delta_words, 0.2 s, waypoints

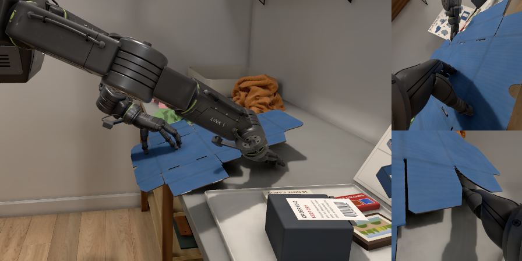R 168 405 938, 6 99 10, 52 -12 84, 23, tips 46 87 63, 22 119 84, 3 126 89, -15 121 82, -33 101 74. L -89 380 1086, 35 93 8, -90 31 30, 81, tips 12 11 103, 17 -88 105, 3 -91 105, -11 -90 102, -24 -88 86. Base. Camera 390, 1 28 96, 100 -3 0

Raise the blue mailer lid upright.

R left 2 away 11 tipaway 0 open 1t500500500i500502497m500503496r500499500l500502497 L right 3 down 4 away 1 tipnear 2 tipleft 9 close 8t501495501i500499499m500503501r500501500l500500500 B500500500
